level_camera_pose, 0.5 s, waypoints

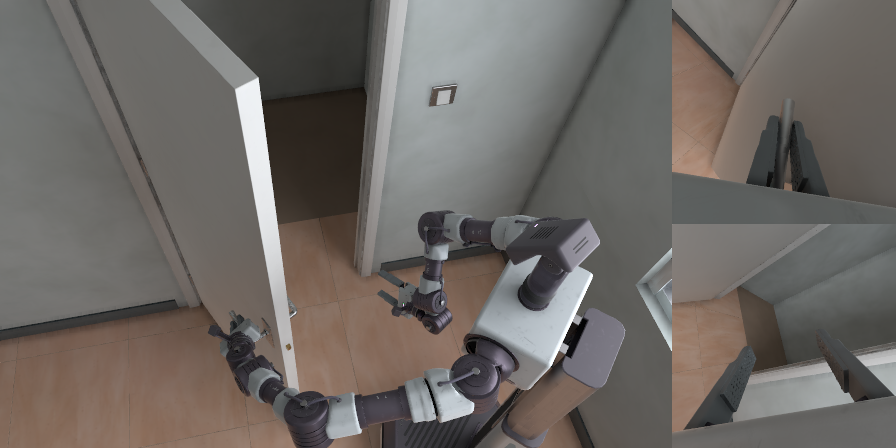R 173 1688 872, -70 25 67, -4 -95 32, 81. L -264 1544 677, -22 59 78, 73 -43 53, 16. Camera 2555, 1 84 55, 100 -1 0
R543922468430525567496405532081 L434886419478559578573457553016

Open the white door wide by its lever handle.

R543922468430525567497405532081 L421886411481559579576458550000
